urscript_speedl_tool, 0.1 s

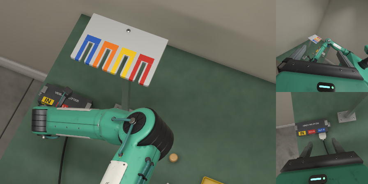R -177 1372 562, 16 90 41, 93 0 -36, 69. L -497 709 572, 97 22 -8, -2 -27 -96, 110. Camera 1503, 4 90 43, 100 -4 0

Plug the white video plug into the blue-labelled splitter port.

speedl(in_tool([0.014, 0.001, -0.088, 0.00, 0.30, 0.03]), a=5) # right
rq_move(95) # right
speedl(in_tool([0.000, 0.000, 0.000, 0.00, 0.00, 0.00]), a=5) # left
rq_move(0) # left
